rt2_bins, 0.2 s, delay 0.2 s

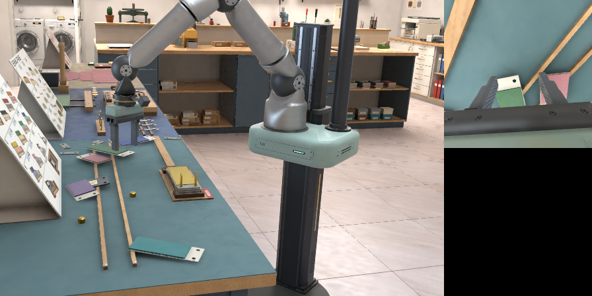R 539 -257 50, 2 -1 -100, 100 1 2, 65. Camera 1544 837 471, -78 -57 -28, -60 80 4

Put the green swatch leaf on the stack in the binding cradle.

0 124 115 128 129 128 134 103
